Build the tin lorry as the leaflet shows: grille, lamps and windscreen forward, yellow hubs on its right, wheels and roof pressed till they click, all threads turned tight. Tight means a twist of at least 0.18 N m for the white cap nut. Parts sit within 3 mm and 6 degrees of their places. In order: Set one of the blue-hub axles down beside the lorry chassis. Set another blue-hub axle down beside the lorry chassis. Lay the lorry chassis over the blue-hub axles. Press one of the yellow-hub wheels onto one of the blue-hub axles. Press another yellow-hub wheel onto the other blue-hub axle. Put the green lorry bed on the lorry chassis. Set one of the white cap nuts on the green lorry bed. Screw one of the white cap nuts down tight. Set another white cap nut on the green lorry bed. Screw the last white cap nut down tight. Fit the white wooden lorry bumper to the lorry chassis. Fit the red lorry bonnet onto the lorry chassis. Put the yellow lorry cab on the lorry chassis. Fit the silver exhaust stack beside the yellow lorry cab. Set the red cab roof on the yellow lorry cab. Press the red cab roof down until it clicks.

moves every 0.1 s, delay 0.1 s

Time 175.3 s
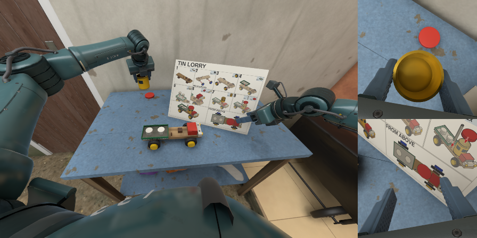C544 R570586344465576554585500553062e631539252 L453569402483587547593500536056e415529319 E513544

L512454492500536501500
L514461488500535501500
L519469483500535500500
L523476476500536500500
L528484470500536500500
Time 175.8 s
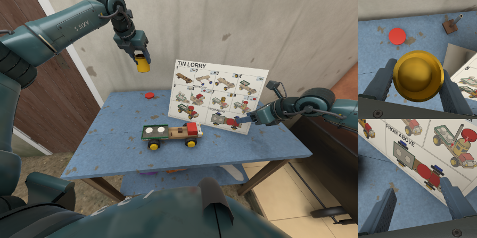C544 R570586344465576554585500553062e631539252 L461545396516587547595500468056e408522314 E513544

L532491465500536500500
L534496461500536500500
L535500458500536500500
L534505459499536500500
L532508462499536500500
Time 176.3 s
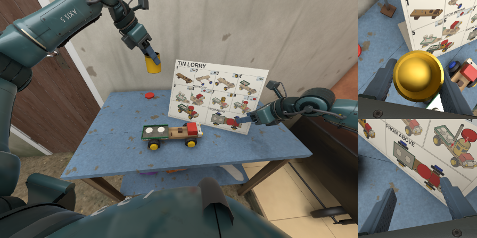C544 R570586344466576554585500553062e630539252 L478540376543586527553500415056e406524314 E513544

L527515466499536500500e508507506
L521522470500536500500
L516531476500536500500
L512538481500535500500
L508544486500535500500
